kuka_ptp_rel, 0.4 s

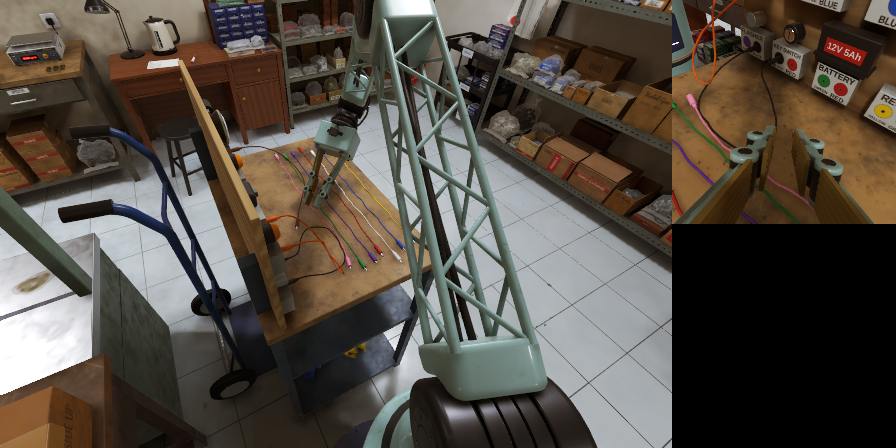R joints 20 61 80 27 88 21, 736 -99 924, -46 66 -59, 82 57 0, 24. Torso joints 155. Camera 51 173 1585, 61 -31 -72, -46 -89 0

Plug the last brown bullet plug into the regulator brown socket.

PTP_REL {A1 -4.22, A2 4.76, A3 -8.66, A4 -6.04, A5 9.46, A6 -4.00}
